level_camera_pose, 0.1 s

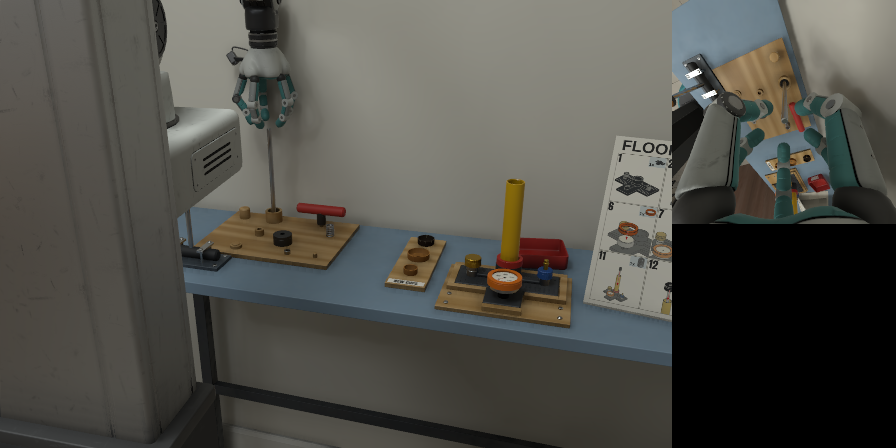R -152 349 1441, 0 100 0, 100 0 -7, 53, tips 0 -34 146, 33 -11 146, 21 28 147, -21 28 147, -33 -10 147. Base. Camera 1356, -1 38 92, 100 2 0
R462587610500600500600500493053t500500500i500500500m500500500r500500500l500500500 B500500500

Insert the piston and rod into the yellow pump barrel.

Rl500499499
